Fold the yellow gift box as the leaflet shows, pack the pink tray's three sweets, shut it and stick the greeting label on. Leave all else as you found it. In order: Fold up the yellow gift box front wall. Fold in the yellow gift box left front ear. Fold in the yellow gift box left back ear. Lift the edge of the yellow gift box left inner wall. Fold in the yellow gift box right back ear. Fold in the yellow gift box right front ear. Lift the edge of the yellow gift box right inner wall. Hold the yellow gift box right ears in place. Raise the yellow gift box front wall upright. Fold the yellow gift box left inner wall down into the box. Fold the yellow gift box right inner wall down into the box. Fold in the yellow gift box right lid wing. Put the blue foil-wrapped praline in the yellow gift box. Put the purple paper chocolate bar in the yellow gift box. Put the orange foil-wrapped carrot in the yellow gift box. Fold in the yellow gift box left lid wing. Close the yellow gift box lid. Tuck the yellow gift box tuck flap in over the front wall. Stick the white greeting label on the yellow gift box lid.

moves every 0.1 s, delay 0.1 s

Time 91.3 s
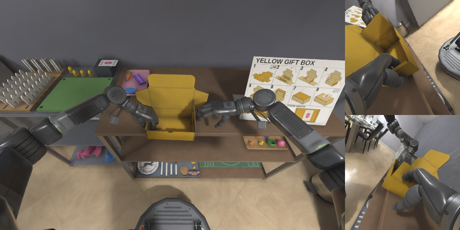C550 R539627337457590503410457507085t515496624i521596626m504597626r487597622l472597606e615600269 L472642341500600500400500501006t515462624i521442625m504440624r488440621l473440609e396591287 E500549

R487500501500499504500
R487500501500499504500t500505500i500497500m500495500r500495500l500496501
R487501500500500504500t500505500i500497500m500495500r500495500l500495501e496503502
R487501500501501504500t500505500i500497500m500495500r500495500l500493501
R486501500500500502500t500505500i500497500m500495500r500495500l500493501 Lt500490497m500502499
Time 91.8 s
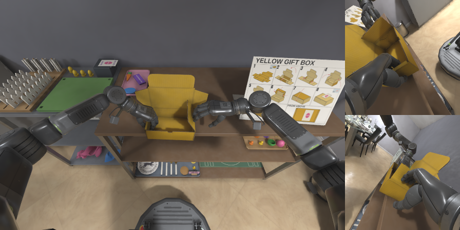C550 R533627338451587503413451507069t515504624i521586626m504589625r488590622l472589609e612602270 L471642341500600500400500501006t515462624i521442625m504440625r488441620l472440609e396591287 E500549

R485502500t500504500i500497500m500495500r500495500l500494500
R485503500t500504500i500496500m500495500r500495500l500495500
R485503500500500498500t500504500i500495500m500495500r500495500l500496500
R485504500500500494500t500504500i500495500m500495500r500495500l500495500
R485505500500500490500t500505500i500495500m500495500r500495500l500495500
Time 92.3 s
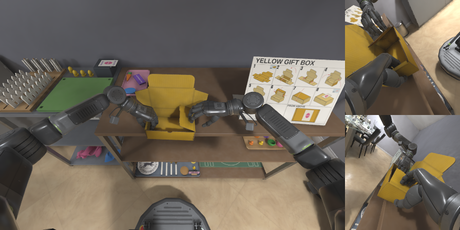C550 R527628338451587503413451507052t515510624i521574625m504580625r488582622l472579609e610603271 L471642341500600500400500501005t515462624i521442625m504441625r488441620l472440609e396591287 E500549

R487507500499500487500t500505500i500496500m500495500r500495500l500496500
R488509500499500485500t500505500i500496500m500495500r500495500l500495500
R490511500499500483500t500505500i500496500m500495500r500495500l500495500
R492513500499500482500t500505500i500501500m500495500r500495500l500495500
R495515500499500482500t500505500m500495500r500495500l500495500
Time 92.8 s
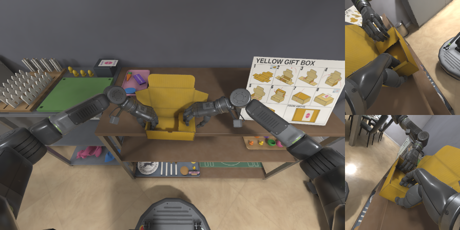C550 R523632338472596501404472507038t515517624i521568625m504572625r488575622l472571609e607600278 L472642341500600500400500501005t515462624i521442625m504441625r488440620l472440609e396591287 E500549

R498517499499500482500t500505500m500498500r500495500l500495500
R500515499499500484500t500505500m500501500r500495500l500495500
R501512500499500486500t500505500i500501500m500501500r500495500l500495500
R501506500t500505500r499500500l500494500
R502502500t500505500r500501500l500494500
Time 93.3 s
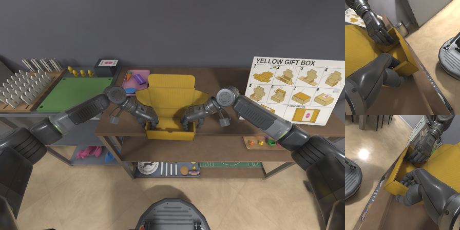C550 R523639338499600500400499507032t515525625i521571625m504572625r488568622l472564609e603597285 L472642341500600500400500501005t515462624i521442625m504441625r488440620l472440609e396591287 E500549

R503499499t500505500r500501500l501500500
R504499499t500505500
R504498499500501500500t500505500
R504498499t500505500
R505497499t500505500
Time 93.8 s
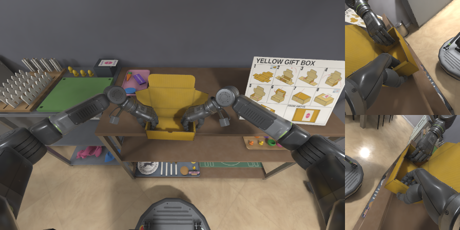C550 R524640338500600500400500507025t515532625i521571625m504572625r487570622l473565610e603596286 L472642341500600500400500501005t515462624i521442625m504441625r488440620l472440609e396591287 E500549

R506496500500500500500t500505498i500497499m500498499r500498499l500503499
Rt501517493i500491498m500494498r500496499 Lt501491497i500505499m500502499r500501500
Rt503526488i500484496m500491497r501495499
Rt503527487i499483496m500489497r501494498l500499500
Rr501493498 Lt501490497i499507498m500503499
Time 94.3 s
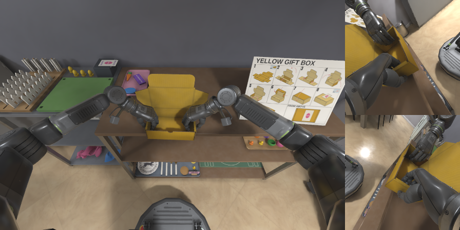C550 R525639338500600500400500507018t516538623i521570625m504571625r488571622l473568609e603596285 L472642341500600500400500501005t515461624i521442626m504440625r488440621l472440609e396591287 E500549

Ri499483495
hold
Rt503526488l500498500
hold
hold
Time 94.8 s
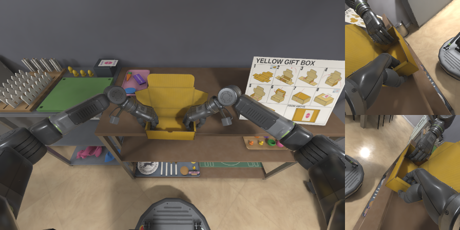C550 R525639338500600500400500507011t515540622i521566624m504567624r488567621l473566609e603596285 L472642341500600500400500501005t515461624i521442626m504441625r488440621l472440609e396591287 E500549

hold
Rm500494498r500497500l500498500
Rt503520490i500489497r500497500
R498498499m500495499
Rt503521490r500496499
R499498499l500498500
R499499499t503522489i499489496m500495498
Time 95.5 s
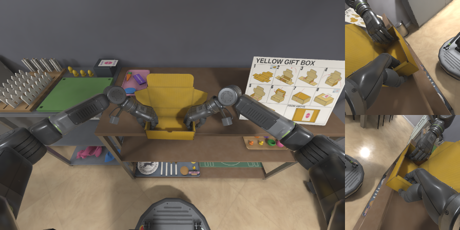C550 R526639338500600500400500507004t515543622i521562624m504563624r488564621l473564609e603596285 L472642341500600500400500501005t515462624i521442625m504441625r488440621l472440609e396591287 E500549

Ri499488496m500494498
Rr500496499
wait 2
R499502499t503520491i500490497m500496499
R499505499t502515494i500492498m500497499r500497499
R499507499t502512495i500494498m500498499r500498500
R499507499t502511496i500496499
Rt501509497i500497499m500499500
